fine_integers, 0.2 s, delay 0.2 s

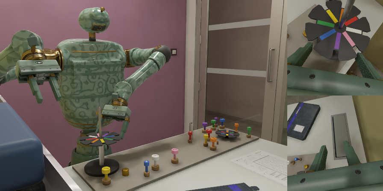R 642 -389 339, 70 5 -71, 9 -100 1, 40. L 486 -127 131, 32 -55 -77, -86 -50 0, 103. Base. Camera 1327 -560 458, -80 58 -18, 59 81 -1
64250,-38942,33860,-28811,-1316,-11857,3962,48598,-12690,13143,23158,-13338,8428,10274,0,0,0

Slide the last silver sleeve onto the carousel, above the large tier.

64256,-38937,33864,-28811,-1317,-11860,3962,47698,-10377,15227,23240,-13185,8532,10274,-4,21,2
